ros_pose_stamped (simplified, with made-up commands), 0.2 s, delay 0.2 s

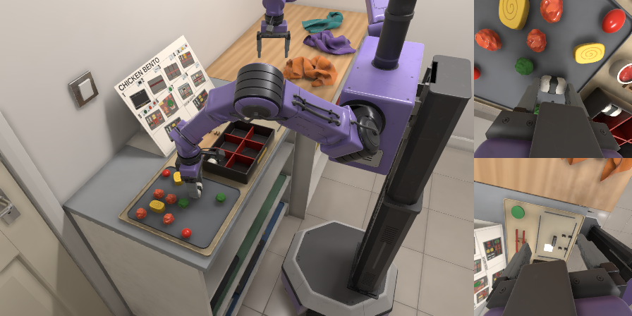R 464 -260 217, 0 0 -100, -93 -37 -1, 94. L 492 334 41, 0 0 -100, 31 -95 0, 52. Base. Camera 34 916 850, 34 -64 -69, -90 -43 -4
right_pose: {position: {x: 0.4641, y: -0.2596, z: 0.2169}, orientation: {x: -0.827, y: 0.562, z: 0.000, w: 0.003}}
right_gripper: {position: 0.0940}
left_pose: {position: {x: 0.4922, y: 0.3339, z: 0.0414}, orientation: {x: 0.988, y: 0.156, z: 0.000, w: 0.001}}
left_gripper: {position: 0.0522}
base: {forward: 0.0000, left: 0.0000, turn_left: 0.000}

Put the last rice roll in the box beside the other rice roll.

right_pose: {position: {x: 0.4644, y: -0.2596, z: 0.2170}, orientation: {x: -0.827, y: 0.562, z: 0.000, w: 0.003}}
left_pose: {position: {x: 0.4922, y: 0.3339, z: 0.0574}, orientation: {x: 0.988, y: 0.156, z: 0.000, w: 0.001}}
left_gripper: {position: 0.0482}
